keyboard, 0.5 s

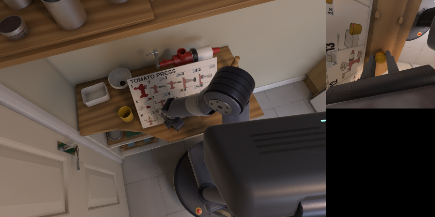R -11 927 313, 1 100 0, 70 0 -71, 26. Base. Camera 974, -6 91 40, 100 7 0

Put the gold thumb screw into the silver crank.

> d1 r22 w7 i1 q1 l1 x26
